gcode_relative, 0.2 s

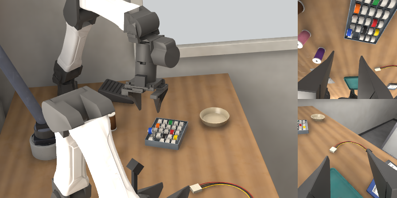R 289 -380 127, 77 59 -23, 63 -69 35, 75. L 296 -23 116, -12 -23 -97, 89 -46 -1, 51. Camera 144 -1192 859, 11 85 -52, 99 -16 -5

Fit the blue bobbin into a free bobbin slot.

T2 G91 G1 X-2.6 Y3.7 Z7.5 A-0.3 B-0.2 C0.0 S74.8
